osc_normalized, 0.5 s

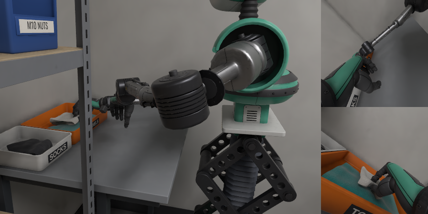R 704 -71 64, 61 -1 -79, 79 1 61, 2, tips 13 35 124, 21 50 126, 10 54 127, -13 49 122, -27 49 109. L 419 75 131, 12 -20 -97, -46 86 -23, 33, tips 15 -23 124, 21 -71 126, 5 -71 125, -12 -71 121, -28 -73 109. Base. Camera 106 942 470, 20 -94 -29, -97 -22 5

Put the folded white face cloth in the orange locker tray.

[-0.035, -0.003, -0.055, 0.005, 0.215, 0.000, 0.64, -0.033, -0.275, 0.121, 0.011, 0.227, 0.077, -0.008, 0.172, 0.041, -0.001, 0.121, 0.005, -0.010, 0.117, 0.004, 0.000, 0.000, 0.000, 0.000, 0.000, 0.000, 0.32, 0.000, 0.000, 0.000, 0.000, 0.000, 0.000, 0.000, 0.000, 0.000, 0.000, 0.000, 0.000, 0.000, 0.000, 0.000, 0.000, 0.000, 0.000]
